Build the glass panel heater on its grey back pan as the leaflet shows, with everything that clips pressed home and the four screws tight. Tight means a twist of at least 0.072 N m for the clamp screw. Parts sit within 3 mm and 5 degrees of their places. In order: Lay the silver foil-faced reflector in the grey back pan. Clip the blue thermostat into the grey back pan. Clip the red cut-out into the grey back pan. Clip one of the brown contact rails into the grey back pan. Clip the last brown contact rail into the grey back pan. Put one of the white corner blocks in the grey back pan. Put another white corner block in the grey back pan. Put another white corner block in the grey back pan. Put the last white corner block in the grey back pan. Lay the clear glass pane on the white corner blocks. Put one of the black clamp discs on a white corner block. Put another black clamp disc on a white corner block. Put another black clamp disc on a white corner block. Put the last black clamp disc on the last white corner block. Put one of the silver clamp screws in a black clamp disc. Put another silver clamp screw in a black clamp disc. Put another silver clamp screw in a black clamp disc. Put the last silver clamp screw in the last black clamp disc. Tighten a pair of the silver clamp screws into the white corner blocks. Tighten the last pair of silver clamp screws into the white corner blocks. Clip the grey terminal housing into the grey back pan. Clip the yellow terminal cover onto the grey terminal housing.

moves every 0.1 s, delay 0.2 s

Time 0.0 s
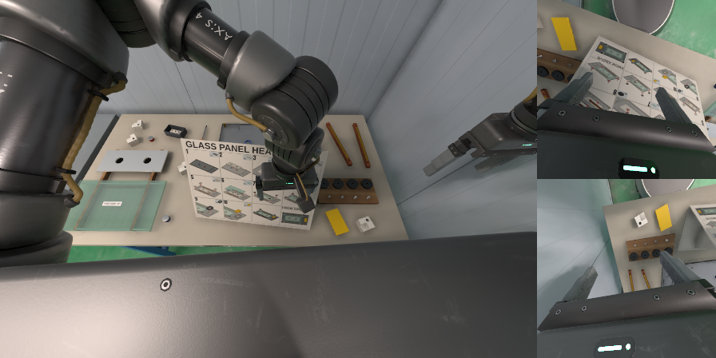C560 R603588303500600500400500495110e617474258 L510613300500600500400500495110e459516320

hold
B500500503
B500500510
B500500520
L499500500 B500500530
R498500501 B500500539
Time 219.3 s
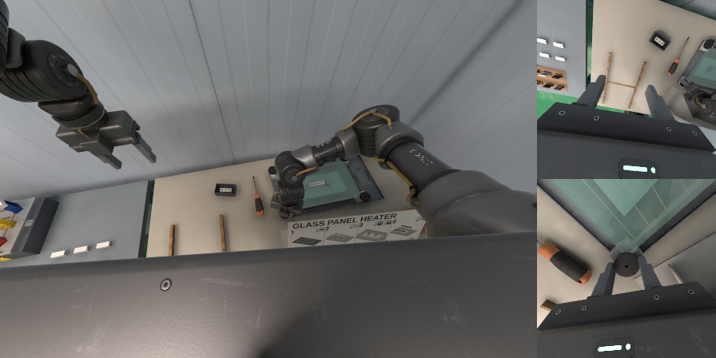C560 R517681311500600500595500468041e568585331 L419593315500600500598500521070e367507287

R500500500
hold
hold
R500501500
R500502500500499500513
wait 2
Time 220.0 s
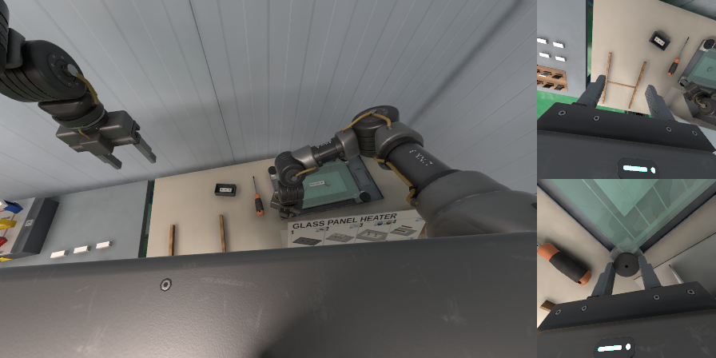C560 R517681311500600500595500468043e568585331 L419593315500600500598500521070e367507287

hold
hold
R500497500
R500494500
R501489500
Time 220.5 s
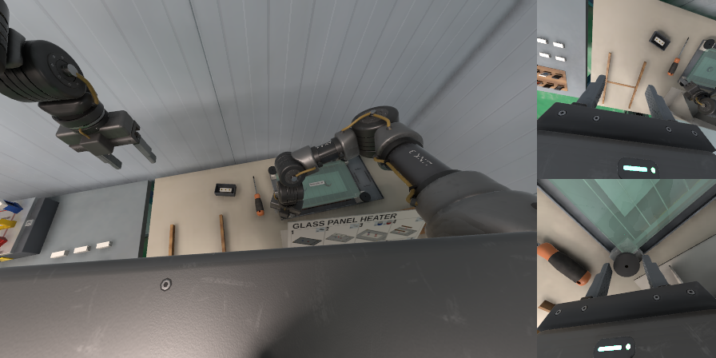C560 R517681311500600500595500469054e568585331 L419593315500600500598500521070e367507287

R503486500
R508485500
R515487501500500500471
R527491501
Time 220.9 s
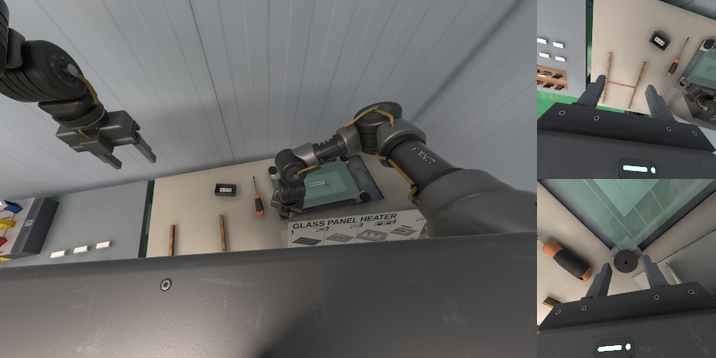C560 R518677311500600500595500469054e569582332 L419593315500600500598500521070e367507287

R538495503
R549499503
R556500504
R560500503e563491485
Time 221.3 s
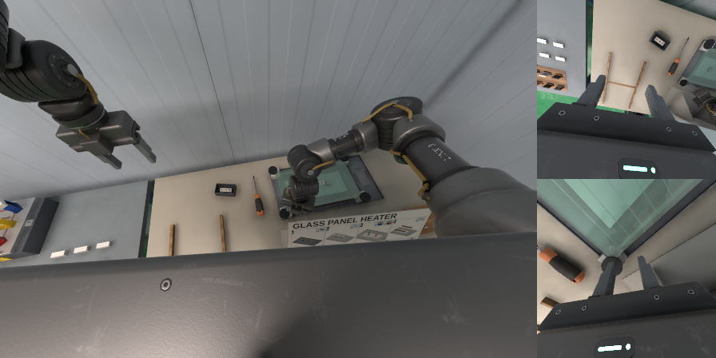C560 R531674312500600500595500469025e582579331 L419594315500600500598500521070e367507287

R562499503e564487481
R562499503
R561498504
R561498504
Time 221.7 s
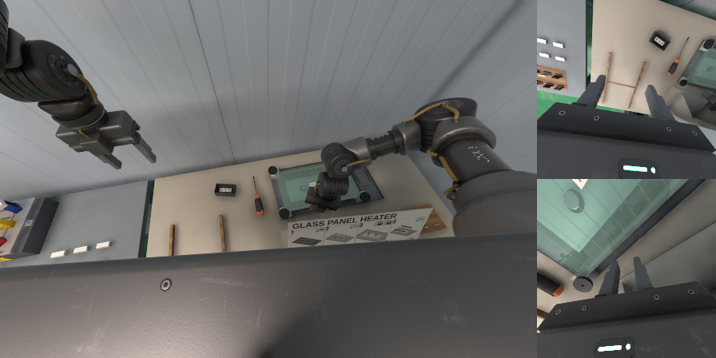C560 R553674313500600500595500469025e606575324 L419593315500600500598500521070e367507287

R561499504
R562499504
R561499504e546484460
R561499504e542483459
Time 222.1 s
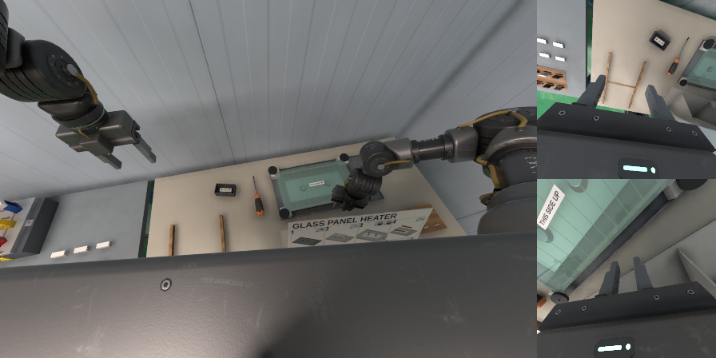C560 R577674314500600500595500469025e628571309 L419593315500600500598500521070e367507287

R560499503e537484459
R561499504e533486459
R562499504e528489460
R562499503e523488464
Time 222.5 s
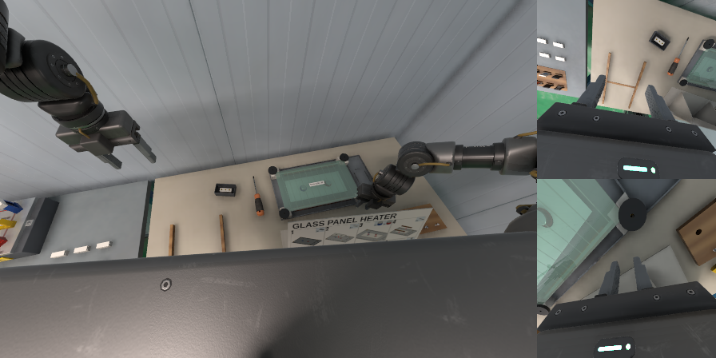C560 R600673315500600500595500469025e643565293 L419593315500600500598500521070e367507287

R561498502
R561498500
R560498497
R560498494
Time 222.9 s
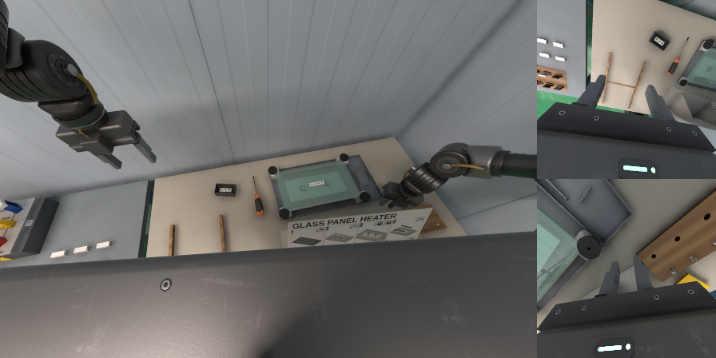C560 R624673316500600500595500469025e650561280 L419593315500600500598500521070e367507287

R560498490
R559498484
R556498480
R553498477
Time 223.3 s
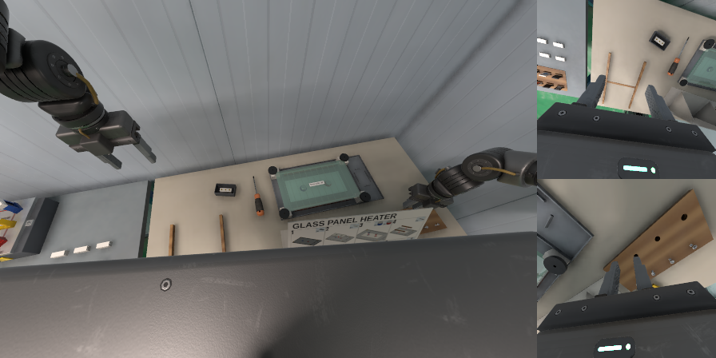C560 R646672312500600500595500469025e654559269 L419593315500600500598500521070e367507287

R547499477
R540502478
R532507481
R523513487
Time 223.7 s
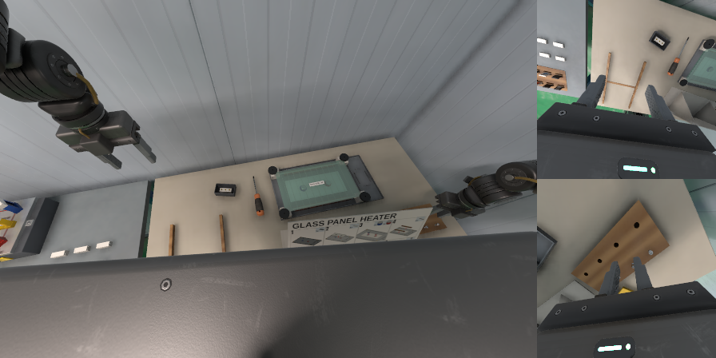C560 R665672303500600500595500469025e656558261 L419593315500600500598500521070e367507287

R516517491
R509518495
R505517497
R502513498
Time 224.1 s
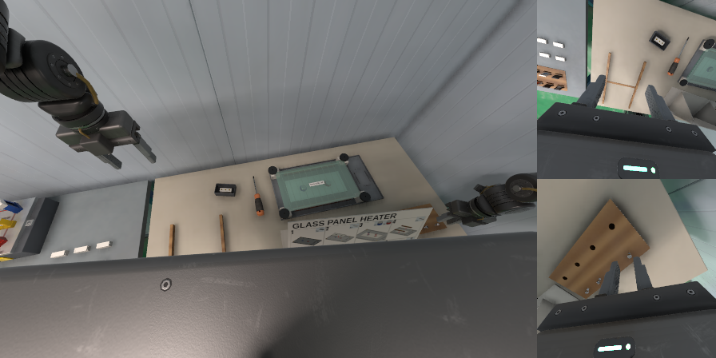C560 R672678299500600500595500469025e656560262 L419593315500600500598500521070e367507287

R501508499
hold
hold
hold
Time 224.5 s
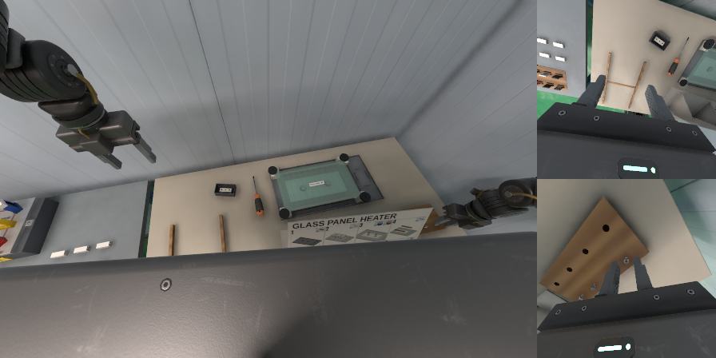C560 R673681298500600500595500469025e655562264 L419593315500600500598500521070e367507287

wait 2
R500503500
R500506500
R500508500
R500506501
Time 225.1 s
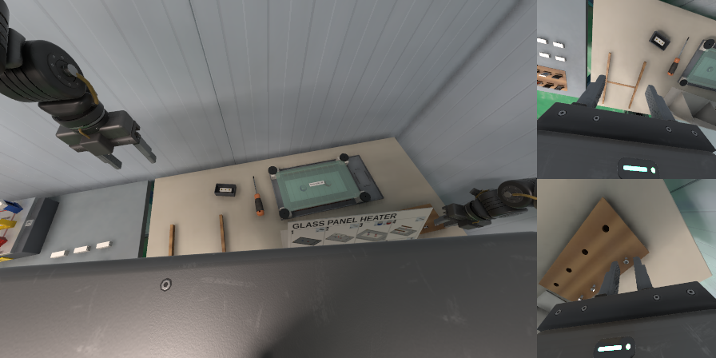C560 R673682298500600500595500469025e655562265 L419593315500600500598500521070e367507287

R499504501
hold
R500500499500501500500
R500500499500501500475
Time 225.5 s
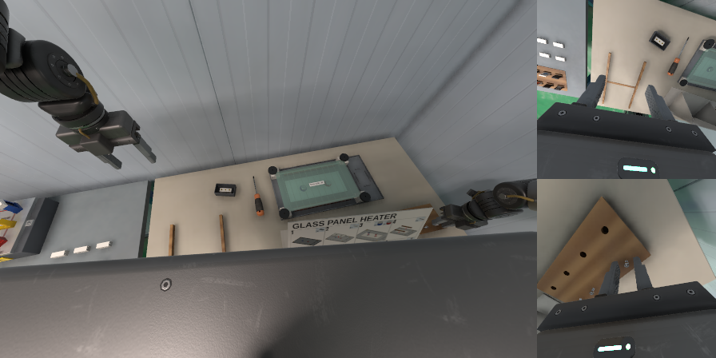C560 R673684299500600500595500469025e655564266 L419593315500600500598500521070e367507287

hold
hold
hold
hold
